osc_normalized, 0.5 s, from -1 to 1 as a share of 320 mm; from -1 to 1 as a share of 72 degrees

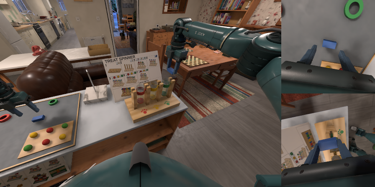R 616 -184 1082, 0 0 -100, -91 -42 0, 50. L 428 621 925, 2 0 -100, 36 -93 1, 65. Base. Camera 113 0 1350, 74 0 -67, 0 -100 0

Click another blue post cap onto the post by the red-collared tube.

[0.000, 0.000, 0.000, 0.000, 0.000, 0.000, 0.27, -0.008, -0.019, -0.165, -0.007, -0.006, 0.014, -0.19, 0.000, 0.000, 0.000]
